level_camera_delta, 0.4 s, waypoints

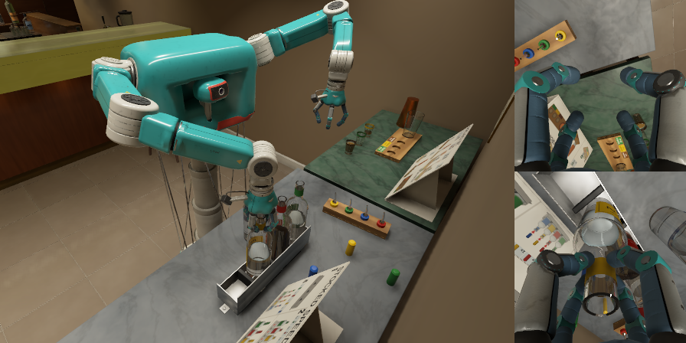R 19 575 538, 1 100 1, 55 -1 84, 22, tips 0 -17 122, 17 0 122, 0 19 123, -18 0 122. L 271 465 949, -1 100 1, -96 -1 27, 56, tips 0 34 123, 34 0 123, 0 -35 123, -35 0 123. Base. Camera 814, 1 59 81, 100 -2 0

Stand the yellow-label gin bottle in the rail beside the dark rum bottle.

R500454501499501501514t500490500i510500501m500509500r491500500 L500500500500500500499t500499500i500500500m500501500r500500500
